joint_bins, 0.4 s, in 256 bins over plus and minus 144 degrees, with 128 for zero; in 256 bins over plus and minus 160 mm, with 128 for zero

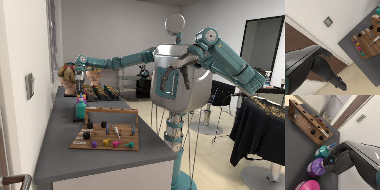R joints 65 46 -46 58 93 -77 -60, 574 -362 175, 0 0 -100, 50 86 0, 27, tips 16 25 124, 24 67 125, 6 66 125. L joints 40 68 -4 117 76 -91 14, 438 381 339, 0 0 -100, -97 26 0, 96, tips 15 12 123, 21 -106 124, 4 -106 125. Torso joints 365. Base. Camera 976 883 476, -58 -78 -24, -81 59 6

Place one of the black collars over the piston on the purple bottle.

127 128 128 128 128 129 127 31 128 128 128 128 128 128 128 128 128 128 128 128 128 128 128 128 255 128 128 128 128 128 128 128 128 128 128 128 128 128
